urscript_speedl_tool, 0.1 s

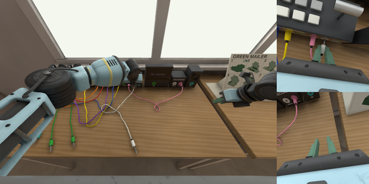R 415 377 299, 0 91 42, 100 1 0, 26. L -32 445 496, 0 92 39, 100 0 -1, 14. Base. Head 0 46. Camera 504, 0 72 70, 100 0 0

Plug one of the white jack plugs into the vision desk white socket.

speedl(in_tool([0.000, 0.000, 0.000, 0.00, 0.00, 0.00]), a=5) # right
rq_move(194) # right
speedl(in_tool([0.065, -0.008, 0.037, 0.00, 0.00, 0.00]), a=5) # left
rq_move(255) # left
set_base([-0.004, -0.002, 0.00])
set_head([0.00, 0.00])
